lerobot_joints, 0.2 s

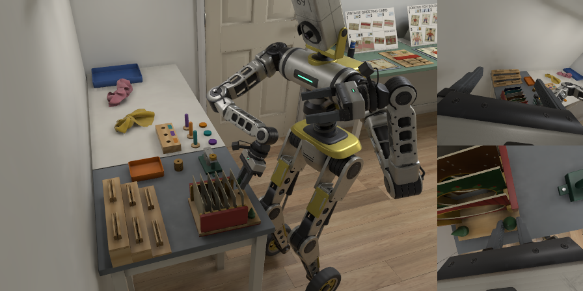R joints 65 7 -94 101 -139 97 111, 395 23 63, 40 -12 -91, -29 -96 0, 26. L joints 38 53 25 121 -86 86 1, 407 299 499, 76 -61 -23, -62 -78 1, 110. Torso joints 425. Base. Camera 1029 857 919, -45 -70 -55, -84 54 0
{"right_j1.pos": 65.2, "right_j2.pos": 7.1, "right_j3.pos": -94.2, "right_j4.pos": 100.8, "right_j5.pos": -138.6, "right_j6.pos": 97.0, "right_j7.pos": 110.7, "right_grip.pos": 24, "left_j1.pos": 38.0, "left_j2.pos": 52.9, "left_j3.pos": 25.5, "left_j4.pos": 121.4, "left_j5.pos": -86.4, "left_j6.pos": 85.8, "left_j7.pos": 0.9, "left_grip.pos": 100, "t1.pos": 424.9, "forward.pos": 0.0, "left.pos": 0.0, "turn_left.pos": 0.0}

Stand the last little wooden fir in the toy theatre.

{"right_j1.pos": 64.7, "right_j2.pos": 7.0, "right_j3.pos": -94.9, "right_j4.pos": 99.8, "right_j5.pos": -139.4, "right_j6.pos": 95.7, "right_j7.pos": 111.0, "right_grip.pos": 15, "left_j1.pos": 38.1, "left_j2.pos": 53.0, "left_j3.pos": 25.4, "left_j4.pos": 121.4, "left_j5.pos": -86.4, "left_j6.pos": 85.8, "left_j7.pos": 0.9, "left_grip.pos": 100, "t1.pos": 424.2, "forward.pos": 0.1, "left.pos": 0.0, "turn_left.pos": 0.0}
